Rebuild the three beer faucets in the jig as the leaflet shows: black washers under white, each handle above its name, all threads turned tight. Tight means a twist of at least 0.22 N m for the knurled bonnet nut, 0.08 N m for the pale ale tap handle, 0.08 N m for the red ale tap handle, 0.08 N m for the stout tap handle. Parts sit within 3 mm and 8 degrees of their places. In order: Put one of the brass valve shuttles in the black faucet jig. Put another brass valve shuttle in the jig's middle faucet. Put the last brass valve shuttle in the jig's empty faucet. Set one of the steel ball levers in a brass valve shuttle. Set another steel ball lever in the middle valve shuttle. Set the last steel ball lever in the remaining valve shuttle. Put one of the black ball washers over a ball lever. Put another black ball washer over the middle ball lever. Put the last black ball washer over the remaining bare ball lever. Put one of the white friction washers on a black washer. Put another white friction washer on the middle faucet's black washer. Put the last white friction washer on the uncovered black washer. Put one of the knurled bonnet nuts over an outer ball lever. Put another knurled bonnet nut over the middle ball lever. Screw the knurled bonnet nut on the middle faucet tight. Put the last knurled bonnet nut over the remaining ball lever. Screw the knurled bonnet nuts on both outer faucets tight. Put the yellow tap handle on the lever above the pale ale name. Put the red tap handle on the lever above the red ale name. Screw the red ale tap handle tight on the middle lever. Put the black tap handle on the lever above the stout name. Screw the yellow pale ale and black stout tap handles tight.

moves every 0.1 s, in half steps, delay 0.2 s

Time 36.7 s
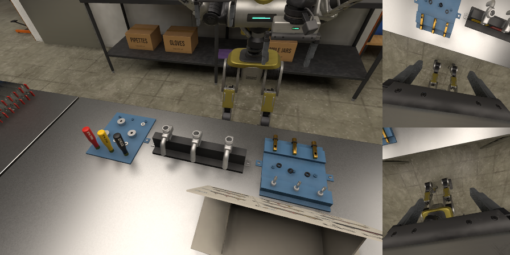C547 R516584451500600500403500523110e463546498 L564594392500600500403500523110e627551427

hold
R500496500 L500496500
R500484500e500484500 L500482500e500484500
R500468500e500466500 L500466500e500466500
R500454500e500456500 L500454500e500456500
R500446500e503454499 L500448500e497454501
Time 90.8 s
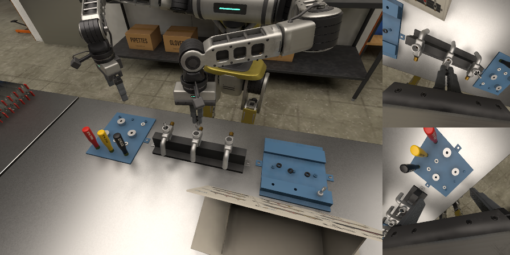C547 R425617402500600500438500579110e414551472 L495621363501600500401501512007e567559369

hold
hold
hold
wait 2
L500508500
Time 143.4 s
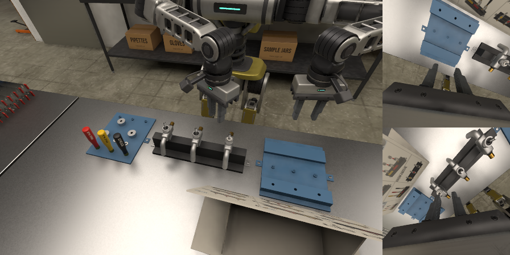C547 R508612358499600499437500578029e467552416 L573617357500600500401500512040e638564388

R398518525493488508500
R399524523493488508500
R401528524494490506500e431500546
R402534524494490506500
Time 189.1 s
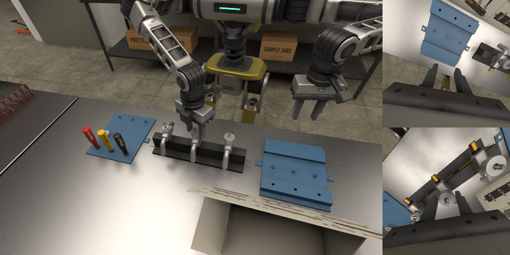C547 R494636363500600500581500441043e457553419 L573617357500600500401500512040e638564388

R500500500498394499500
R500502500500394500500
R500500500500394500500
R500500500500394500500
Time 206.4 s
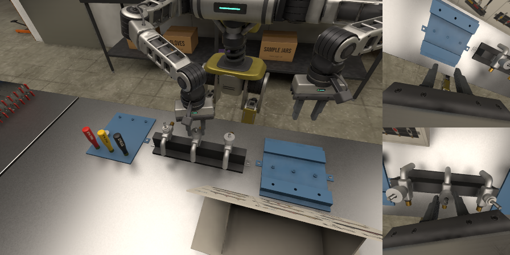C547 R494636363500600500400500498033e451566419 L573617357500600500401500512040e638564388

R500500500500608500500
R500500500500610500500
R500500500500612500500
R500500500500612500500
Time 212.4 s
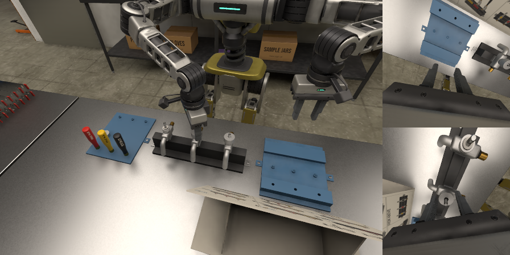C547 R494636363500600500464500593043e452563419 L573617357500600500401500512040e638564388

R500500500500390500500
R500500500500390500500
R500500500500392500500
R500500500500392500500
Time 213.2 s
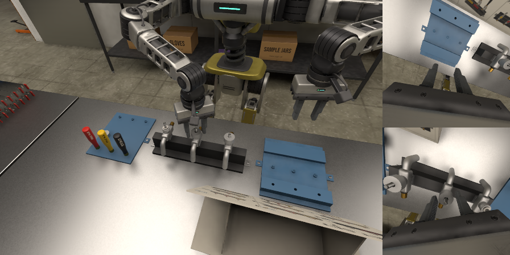C547 R494636363500600500404500471043e451566419 L573617357500600500401500512040e638564388

R500500500500502500460
R500500500500502500460
R500500500500500500464
hold
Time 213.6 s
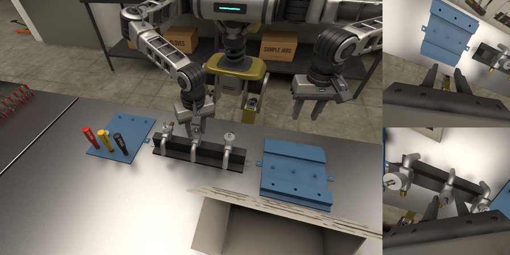C547 R494636363500600500405500470033e451566419 L573617357500600500401500512040e638564388

R500500500500524500500e503494499
R500500500500566500500
R500500500500596500500
R500500500500604500500
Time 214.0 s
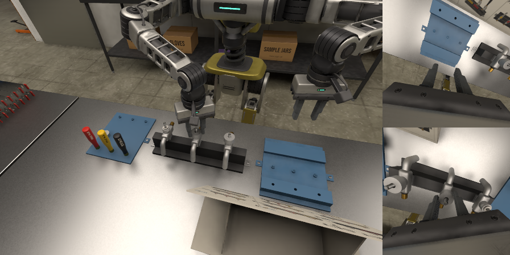C547 R494636363500600500401500483033e451566419 L573617357500600500401500512040e638564388

R500500500500606500500e502492501
R500500500500606500500
R500500500500606500500
R500500500500606500500
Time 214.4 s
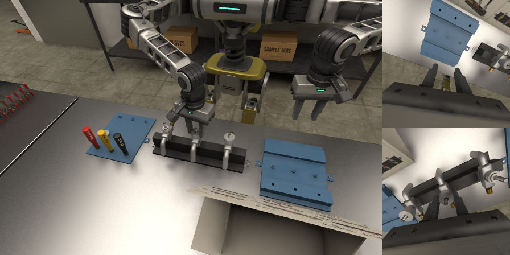C547 R494636363500600500418499557033e452565419 L573617357500600500401500512040e638564388

R500500500500606500500e501486503
R500500500498606499500
R500500500498606499500
R500500500500606500500
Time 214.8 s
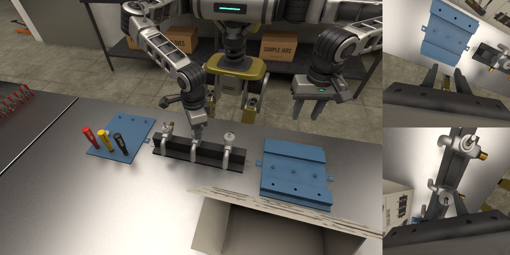C547 R494636363500600500483499599033e452563419 L573617357500600500401500512040e638564388

R500500500500606500500
R500500500500606500500
R500498500500606500500e506482500
R500498500500606500500
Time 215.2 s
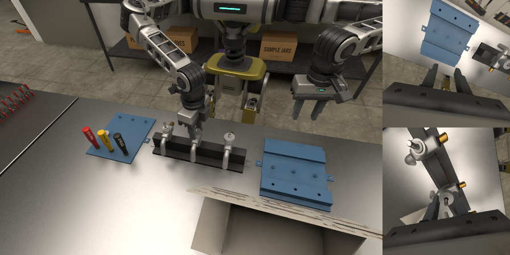C547 R494636363500600500550500586033e453561419 L573617357500600500401500512040e638564388

R500498500500606500500
R501498498500606500500
R501498498500606500500
R501498498500606500500
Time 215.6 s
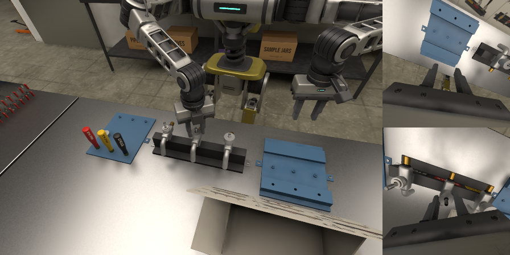C547 R494636363500600500599500515033e454558419 L573617357500600500401500512040e638564388

R498498499500606500500
R498498499500606500500
R500500500499592502500e513482498
R500506500499566502500
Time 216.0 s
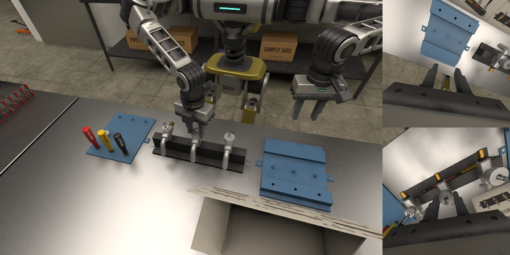C547 R494636363501600500580499440034e455556419 L573617357500600500401500512040e638564388

R500508500500562500500
R500508500501580498500
R500506500501596498500
R500504500500602500500
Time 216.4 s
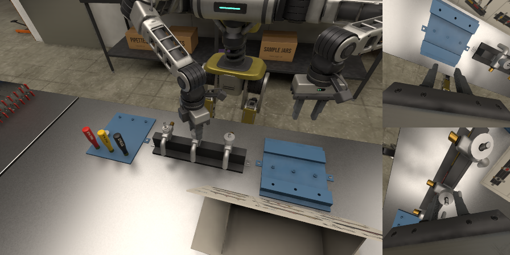C547 R494636363500600500537500407034e457553418 L573617357500600500401500512040e638564388

R501502498500580500500
R501502498500542500500
hold
hold
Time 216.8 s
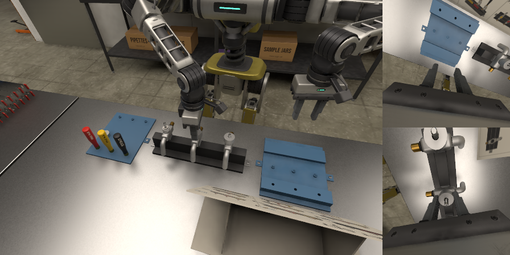C547 R494637363500600500476500403034e459551418 L573617357500600500401500512040e638564388

R501502498500500500510
hold
hold
R499500502
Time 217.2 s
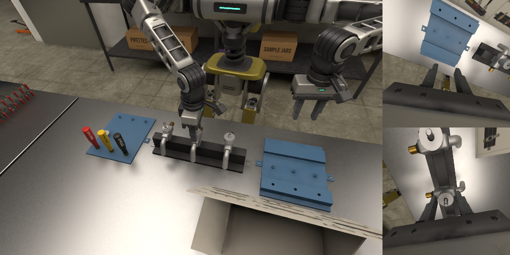C547 R494637363500600500474500403044e459551418 L573617357500600500401500512040e638564388

R499500502500494500500
R500500500500454500500
R500500500500412500500
R498500499500392500500
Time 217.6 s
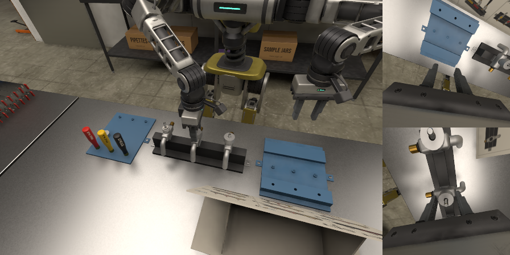C547 R494637363500600500480500402044e459551418 L573617357500600500401500512040e638564388

R500500500500388500500
R500500500500388500500e493508502
R500500500500388500500
R500500500500388500500
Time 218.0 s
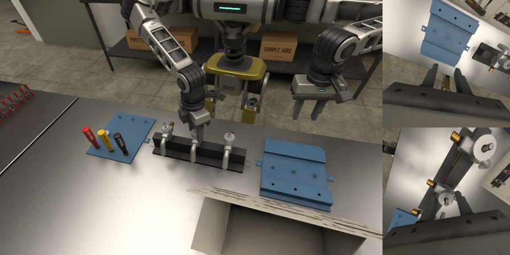C547 R494637363500600500556500417044e457554418 L573617357500600500401500512040e638564388

R500500500500390500500
R500500500500390500500
R500500500500388500500
R500502500500388500500
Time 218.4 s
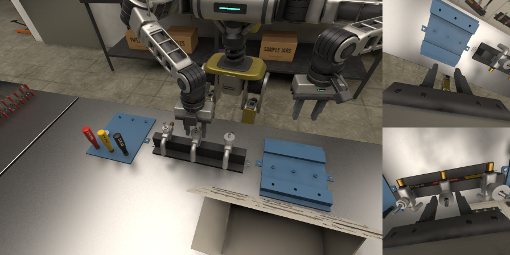C547 R494637363500600500599500486044e455557418 L573617357500600500401500512040e638564388

R500500500500388500500
R500500500500388500500
R500498500500396500500
R500482500500436500500
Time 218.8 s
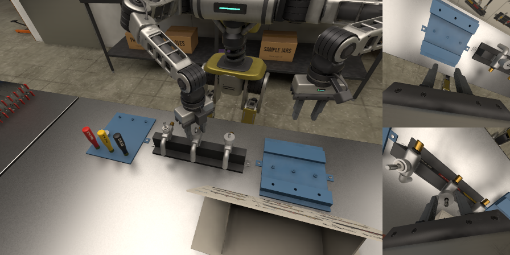C547 R494637363500600500576500565044e453560419 L573617357500600500401500512040e638564388

R497462501500478500500
R491450503
R479450506500498500503e485466514
R459468512502488501500
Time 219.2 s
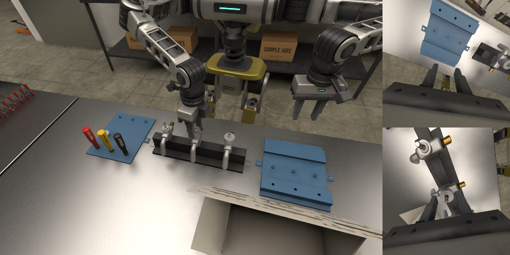C547 R494633363500600500546500589044e452560419 L573617357500600500401500512040e638564388

R440488517501478503500
R422508522501470504500
R408518526498466506500
R401526528498464506500
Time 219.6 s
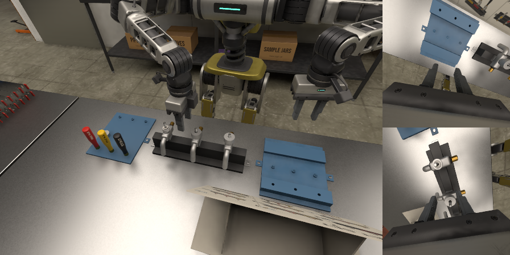C547 R483626366498600500535501594047e446555424 L573617357500600500401500512040e638565388

R399528530500466506500
R398528531500466506500
R399528530500464506500e454506549
R399528530500464506500
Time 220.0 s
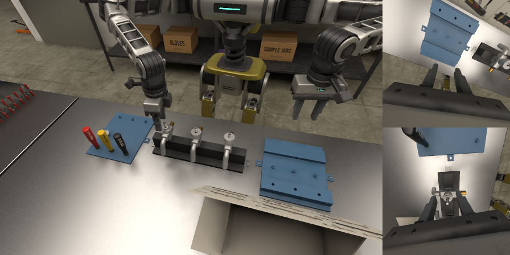C547 R462632373494600498509502600047e433557433 L573617357500600500401500512040e638565388

R397528529500466506500
R397530529500466506500
R399528528500466506500
R399528530500466506500
